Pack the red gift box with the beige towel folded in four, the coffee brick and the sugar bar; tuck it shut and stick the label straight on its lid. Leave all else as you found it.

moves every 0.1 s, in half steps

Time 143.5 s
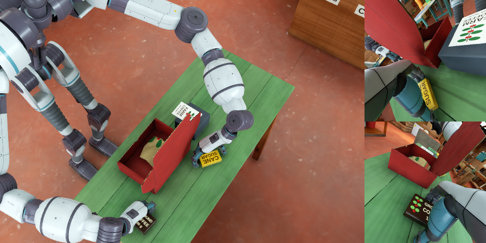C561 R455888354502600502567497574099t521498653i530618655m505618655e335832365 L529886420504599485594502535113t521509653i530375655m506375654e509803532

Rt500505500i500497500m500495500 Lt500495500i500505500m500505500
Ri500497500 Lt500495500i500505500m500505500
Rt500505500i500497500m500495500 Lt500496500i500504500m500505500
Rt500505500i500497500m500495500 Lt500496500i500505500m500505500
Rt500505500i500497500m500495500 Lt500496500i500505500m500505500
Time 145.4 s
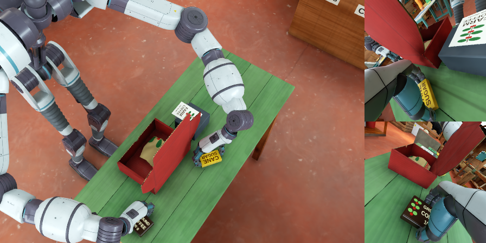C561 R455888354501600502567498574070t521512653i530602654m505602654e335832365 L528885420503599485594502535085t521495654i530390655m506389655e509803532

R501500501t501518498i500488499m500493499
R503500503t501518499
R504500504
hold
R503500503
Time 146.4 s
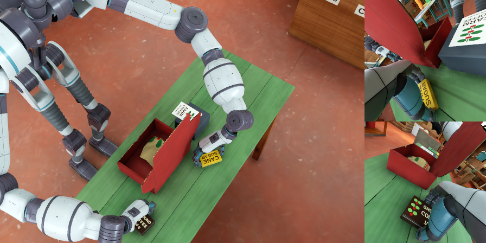C561 R457888356501600502567497574070t521511653i530602654m505601654e336832365 L528885421504599485594502535085t521495654i530390655m506389655e509803532

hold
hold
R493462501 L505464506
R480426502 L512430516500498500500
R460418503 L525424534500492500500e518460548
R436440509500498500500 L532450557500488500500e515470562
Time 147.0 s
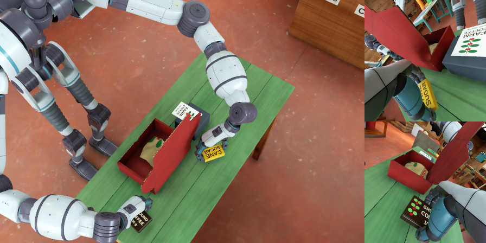C561 R453876356502600502567497574070t521512653i530602654m505601654e331828362 L532874424504599485593502537085t521495653i530390655m506389655e512798538

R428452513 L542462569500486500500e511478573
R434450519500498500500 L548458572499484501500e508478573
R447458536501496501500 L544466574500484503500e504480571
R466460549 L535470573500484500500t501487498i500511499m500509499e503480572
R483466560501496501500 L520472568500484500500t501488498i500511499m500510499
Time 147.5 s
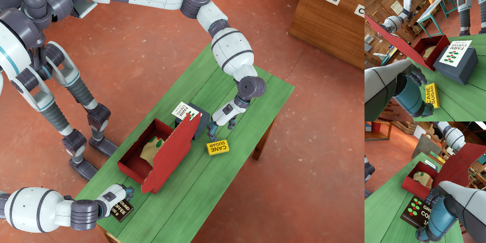C561 R437863364502600501565498576070t521512653i530602654m505601654e314821360 L543865444506599485586502550057t522478653i530402655m506397654e514792558

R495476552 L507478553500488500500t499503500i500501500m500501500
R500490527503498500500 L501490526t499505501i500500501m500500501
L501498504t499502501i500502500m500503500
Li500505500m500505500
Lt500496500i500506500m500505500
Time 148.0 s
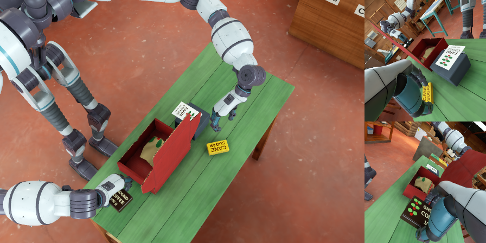C561 R436861371502600502564497577070t521512653i530602654m505601654e313821360 L544862450507599486584502555048t521476653i530410655m506404654e513790566

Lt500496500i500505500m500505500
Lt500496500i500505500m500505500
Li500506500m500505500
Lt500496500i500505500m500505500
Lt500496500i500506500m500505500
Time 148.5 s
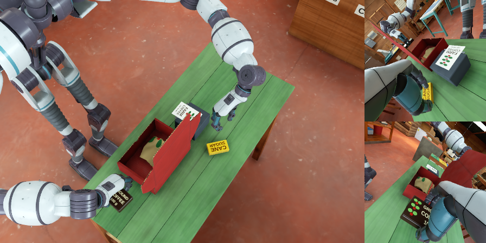C561 R436860371502600502564497577070t521512653i530602654m505601654e313821360 L544862451507599486584502555035t522471653i530418655m506412654e513790566

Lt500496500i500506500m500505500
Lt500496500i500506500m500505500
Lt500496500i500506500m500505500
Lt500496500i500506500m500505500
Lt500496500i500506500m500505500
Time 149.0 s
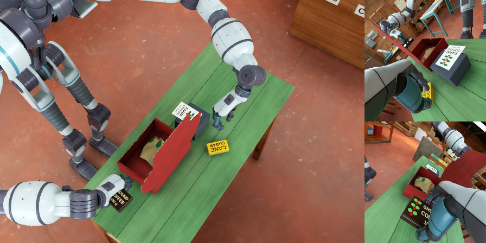C561 R436860371502600502564497577070t521512653i530602654m505601654e313821360 L544862450507599486584502555021t522465653i530427655m506419654e513790566

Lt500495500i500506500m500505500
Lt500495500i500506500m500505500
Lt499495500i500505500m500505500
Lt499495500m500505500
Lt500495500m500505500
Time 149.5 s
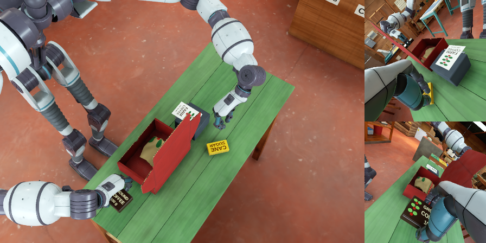C561 R436861371502600502564497577070t521512653i530602654m505601654e313821360 L544862450507599486584502555006t521458653i530435655m506427654e513790566

Lt500495500m500505500
R506498510 L499502496500492500500t500501500i500490501m500498500
R524496543500496500500 L495508486501472504500t500506500i500488500m500493500
R543492576500494500500 L490516477501452507500t500510500i500484501m500490500
R556492594500494500500 L490520474501444507500t500511500i500489499m500489500e494502527
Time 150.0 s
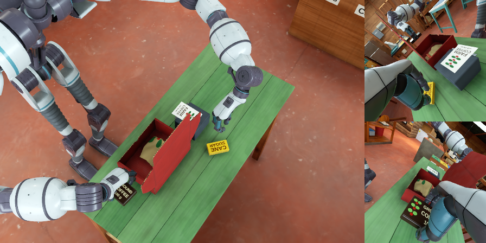C561 R441860379502600503562497578070t521512653i530602654m505601654e318824361 L543863447507599489571503570015t521460653i530424655m506424654e512791568

R558490596500494500500 L492518475500444506500t500511500i500490499m500489500e497496527
R554492586 L493514474500446506500t500511500i500490499m500489500e497494524
R550496578500498500500 L490516477498452504500t500511500i500489500m500489500e499496517
R551496575499498499500 L493508483497468503500t500512500i500489500m500489500
R550496578 L495506491499480501500t500512500i500489500m500489500
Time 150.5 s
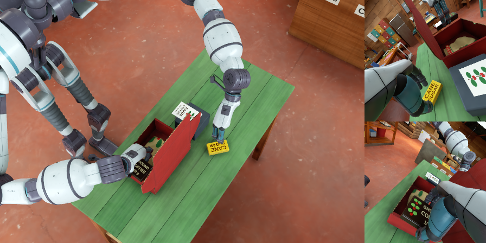C561 R456858402501600502559498580070t521512653i530602654m505601654e336832364 L540867441505600493534505594049t521476653i530407655m506407654e512790572

R553498581501498499500 L498506494499484501500t500512500i500489500m500489500
R553500578 L498504494499486501500t500509500i500491500m500492500
R548512570 L498504494499486501500m500495500
R539528556 L499504493499486501500
R525554537 L498504494501486501500
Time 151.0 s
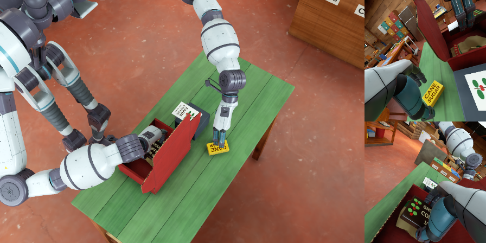C561 R469861422501600502559498581070t521512653i530602654m505601654e353839371 L540869440505600493521506598073t521489653i530395655m506395654e512789573

R512574519 L496504493501486501500
R504584504 L496502490500486500500
R500580500 L496504490499486501500e503490497
R500558500 L496504493500486503500
R500536500 L498504494501486501500
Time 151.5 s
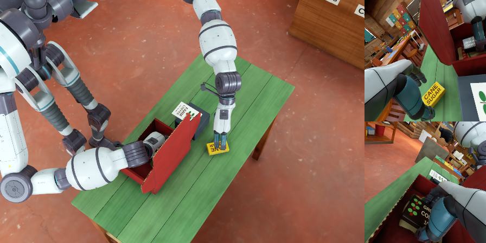C561 R471881424501600503559497581070t521512653i530602654m505601654e351846377 L539870438503600494507505600073t521489653i530395655m506395654e513788572

R500518500 L498504494501486501500
R499510501 L498504494499486501500
L498504494499486501500
R500504500 L498506494501486501500
L498506491501486501500
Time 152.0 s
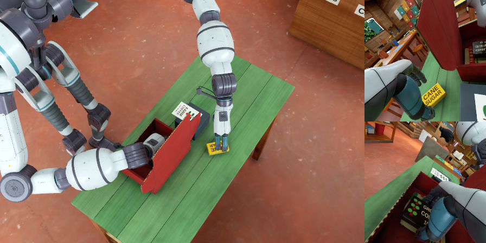C561 R471884424502600502559497581070t521512653i530602654m505601654e350846377 L538871436502600495494505600073t521489653i530395655m506395654e513787572

L498506491501484501500
L499504493499484501500
L498504494499486501500e502496496
L498504494501486501500
L498502491501488501500
